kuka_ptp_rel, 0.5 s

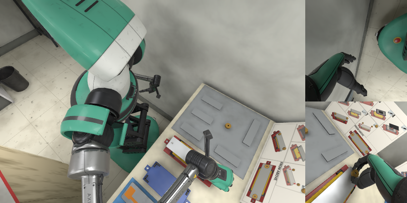R joints 119 74 -115 127 56 -67 71, 490 -263 915, 0 1 -100, 98 -18 0, 20, tips 14 29 124, 23 63 125, 6 65 125, -10 41 57, -22 41 51. L joints -34 9 5 121 -7 -98 24, 96 308 605, -80 -2 -60, -51 -51 69, 96, tips 15 12 123, 21 -106 124, 4 -106 125, -13 -107 122, -28 -104 102. Torso joints 214. Base. Camera 275 -340 1574, -10 50 -86, 99 13 -4

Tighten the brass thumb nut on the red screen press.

R: PTP_REL {A1 -0.61, A2 -21.39, A3 0.17, A4 -12.98, A5 14.24, A6 -30.46, A7 53.59}
R: GRIP(4.6)
R: SET_thumb({thumb_x 0.1, thumb_y 1.0, thumb_z -0.4})
R: SET_middle({middle_x 0.2, middle_y 0.7, middle_z 1.0})
R: SET_ring({ring_x 0.0, ring_y 1.0, ring_z -0.5})
L: PTP_REL {A1 -0.18, A2 0.01, A3 0.07, A4 0.55, A5 0.02, A6 -0.21, A7 -0.02}
SET_torso({t1 -1.9})
